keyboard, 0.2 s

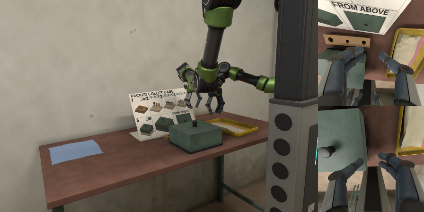R 300 304 1277, -1 100 -1, 85 1 53, 34, tips 0 -26 146, 12 24 146, -12 25 146. L 205 301 1442, -2 100 -1, 87 2 50, 34, tips 0 26 146, 12 -25 147, -12 -25 147. Base. Camera 474, -1 20 98, 100 4 0

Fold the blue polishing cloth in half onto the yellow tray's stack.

B 3 59 -0.4
